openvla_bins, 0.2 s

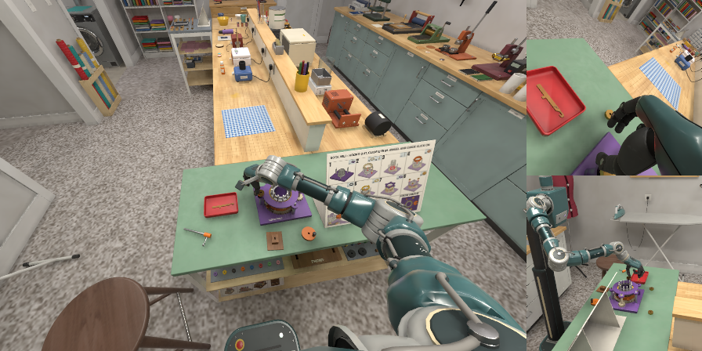R -41 47 779, -1 64 77, -51 -66 54, 39, tips 19 18 125, 24 72 125, 6 72 125, -10 40 66, -22 39 59. Base. Head -10 50. Camera 730, 0 -64 -77

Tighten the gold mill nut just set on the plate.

139 124 131 128 128 128 89 127 129 128 128 128 128 128 128 128 128 128 128 128 128 128 128 128 128 128 128
